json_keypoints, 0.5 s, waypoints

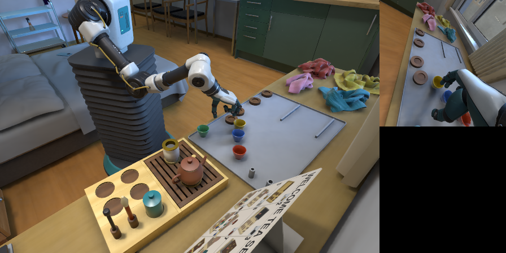R 627 -221 105, 1 1 -100, 88 48 1, 61, tips 15 8 125, 23 85 125, 6 85 125, -10 40 66, -22 39 60. Base. Camera 735 -941 631, -27 73 -63, 95 31 -4
{"arm": {"points": [626.0, -222.7, 224.6, 591.1, -241.0, 104.2, 662.4, -201.6, 105.1], "thumb": [14.8, 8.4, 124.7], "index": [23.4, 84.8, 125.4], "middle": [5.8, 84.8, 125.1], "ring": [-10.0, 39.7, 65.6], "little": [-21.5, 39.3, 59.9]}, "base": [0.0, 0.0, 0.000]}

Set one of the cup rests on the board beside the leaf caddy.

{"arm": {"points": [664.4, -80.8, 177.9, 633.4, -107.3, 57.9, 695.0, -53.8, 57.9], "thumb": [14.9, 8.5, 124.7], "index": [23.3, 85.2, 125.4], "middle": [5.7, 85.4, 125.1], "ring": [-10.0, 39.5, 65.6], "little": [-21.3, 39.3, 60.0]}}
